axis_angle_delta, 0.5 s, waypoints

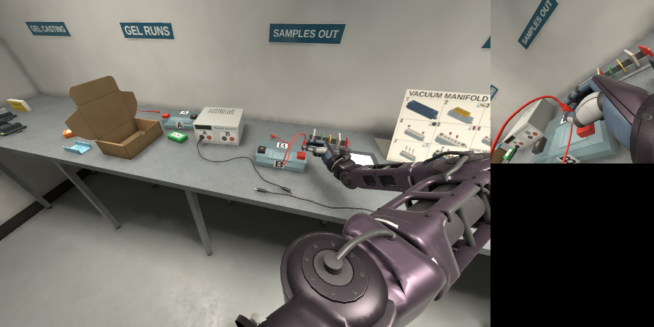R 282 -642 122, 98 17 -8, 17 -99 1, 8, tips 12 26 104, 19 47 105, 5 47 105, -9 36 47, -18 35 43. Base. Head -50 40. Camera 103 -69 503, 49 -58 -65, -77 -64 0

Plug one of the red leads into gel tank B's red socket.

position: 0.1 0.0 -0.5; rotation: 0.10 0.10 0.99 0.1; gripper: 0.0; thumb: 0.1 1.1 -0.3; index: -0.1 -0.6 -0.2; middle: -0.1 -0.5 -0.3; ring: 0.0 0.0 0.0; little: 0.0 0.0 0.0
base: 0.0 0.0 0.0
